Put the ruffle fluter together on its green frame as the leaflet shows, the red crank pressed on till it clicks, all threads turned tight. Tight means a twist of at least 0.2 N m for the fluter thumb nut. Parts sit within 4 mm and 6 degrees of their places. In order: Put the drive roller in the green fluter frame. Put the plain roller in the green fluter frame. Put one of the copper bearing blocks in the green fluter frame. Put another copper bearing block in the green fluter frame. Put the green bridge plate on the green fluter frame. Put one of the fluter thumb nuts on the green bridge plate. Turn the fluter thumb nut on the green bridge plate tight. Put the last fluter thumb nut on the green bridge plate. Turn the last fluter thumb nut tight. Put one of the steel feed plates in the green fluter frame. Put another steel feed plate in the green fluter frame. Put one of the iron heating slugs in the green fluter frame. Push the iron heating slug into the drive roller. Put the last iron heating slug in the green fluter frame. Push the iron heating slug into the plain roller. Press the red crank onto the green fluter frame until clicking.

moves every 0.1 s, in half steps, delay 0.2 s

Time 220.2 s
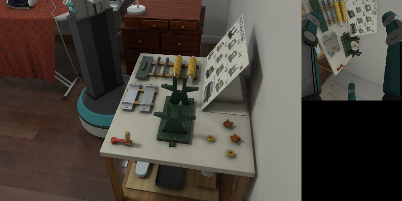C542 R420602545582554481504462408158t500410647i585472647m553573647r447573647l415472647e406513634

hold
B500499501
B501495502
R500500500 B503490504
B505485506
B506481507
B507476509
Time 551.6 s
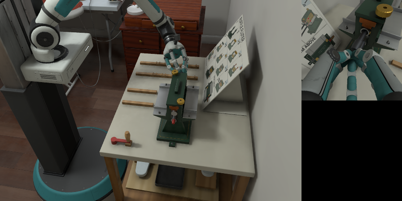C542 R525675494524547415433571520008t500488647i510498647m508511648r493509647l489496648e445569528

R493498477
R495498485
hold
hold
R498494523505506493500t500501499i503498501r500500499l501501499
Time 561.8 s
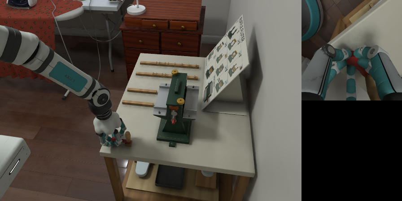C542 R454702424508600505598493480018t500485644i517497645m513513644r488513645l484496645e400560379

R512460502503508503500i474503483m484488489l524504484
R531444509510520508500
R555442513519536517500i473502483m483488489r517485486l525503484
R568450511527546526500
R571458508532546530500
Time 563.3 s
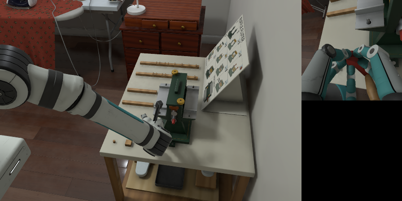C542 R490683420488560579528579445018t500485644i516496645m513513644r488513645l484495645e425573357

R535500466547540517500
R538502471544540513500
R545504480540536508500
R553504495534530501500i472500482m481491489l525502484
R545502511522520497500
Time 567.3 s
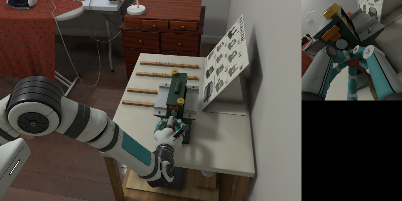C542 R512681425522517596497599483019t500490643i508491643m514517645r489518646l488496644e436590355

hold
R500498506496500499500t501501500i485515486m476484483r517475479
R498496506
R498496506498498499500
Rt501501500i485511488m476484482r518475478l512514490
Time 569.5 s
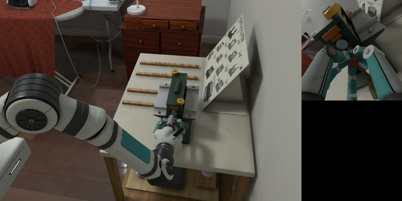C542 R512681425522519596498598481019t500490642i508491643m513517645r488518646l487496644e435589355

Rm500501500
Rt500499500i501500500r500500499l499501500
Ri500500499m500501499r500500499
Rt500497499i502499499m501504499r498503499l496500499
Rt500490501i510499501m504508500r496507500l489498500
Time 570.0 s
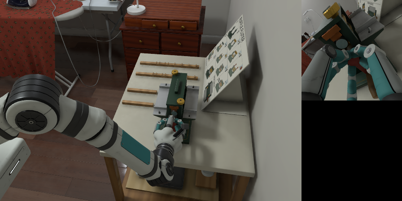C542 R512681425522519596498598481024t500487643i511490644m515518646r486519646l485494645e436589355

Rt500488503i511500502m505509501r496506500l486497501
Rt500490504i510501503m503505501r498503501l491497502
R494494487t500494503i507501502m500500501r500499501
R487488459498502499500t500497501i504501501l500499501
R479478440493510502500t500498500m498497500r501498500
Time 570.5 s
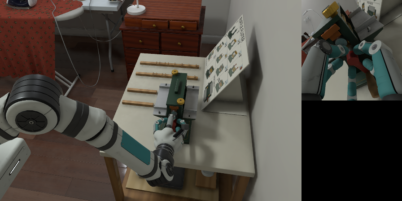C542 R512682424522519596498598481043t500475646i523490646m519527646r483525646l473492646e435589354

R467464438485522507500m498497500
R456456444477532511500i501500500
R449456452471536511500
R450458461470538513500
R458464468475534512500
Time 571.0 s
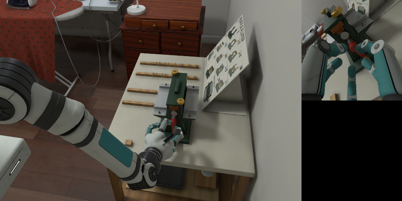C542 R504674409538533586487594469041t500472646i526491646m517523647r484523647l473491646e420566349

R466474475480526510500
R479486486487514506500
hold
hold
hold
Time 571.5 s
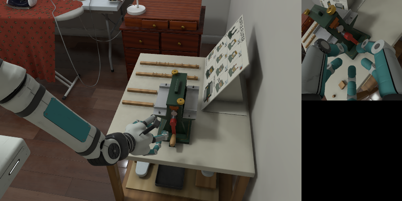C542 R496668402553551568471586458040t500472646i527491646m516523647r484523647l473491646e404554350

hold
R496496499
hold
hold
R499498497
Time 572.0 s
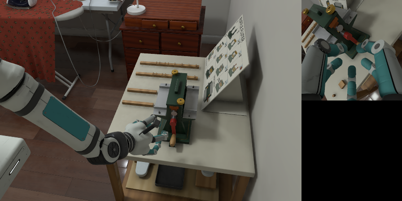C542 R496668402553551568471586457040t500472646i527491646m516523647r484523647l473491646e403554350

hold
hold
hold
hold
hold
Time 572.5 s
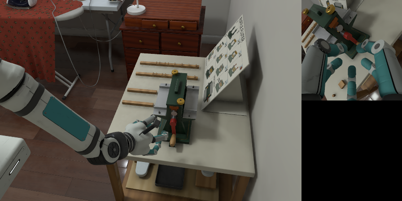C542 R496668402553551568471586457040t500472646i527491646m516523647r484523647l473491646e404554350

hold
hold
hold
hold
hold
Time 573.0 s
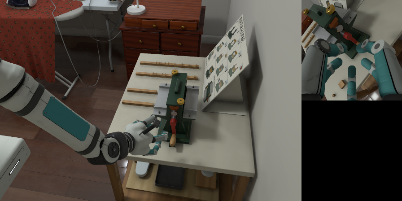C542 R496668402553551568471586457040t500472646i527491646m516523647r484523647l473491646e404554350

done
